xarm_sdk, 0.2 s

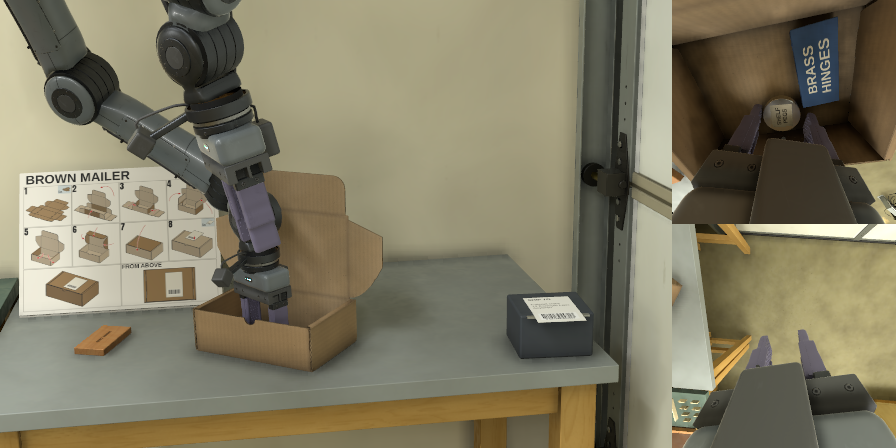R 428 -285 1178, 23 8 -97, 31 -95 0, 40. L 417 257 852, 4 3 -100, 61 -79 0, 61. Base. Camera 462 -1368 1471, 5 97 -26, 100 -6 -3
right.set_servo_cartesian([428.4, -285.1, 1177.8, -179.9, -14.1, 18.3])
right.set_gripper_position(362)
left.set_servo_cartesian([417.2, 257.4, 851.7, 179.8, -3.0, 37.7])
left.set_gripper_position(551)
base.move(0.0, 0.0, 0.0)

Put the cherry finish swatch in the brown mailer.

right.set_servo_cartesian([428.3, -284.5, 1177.6, -179.9, -14.1, 18.3])
left.set_servo_cartesian([413.8, 255.1, 904.7, 179.9, -3.0, 37.7])
base.move(-0.1, 0.1, 0.0)
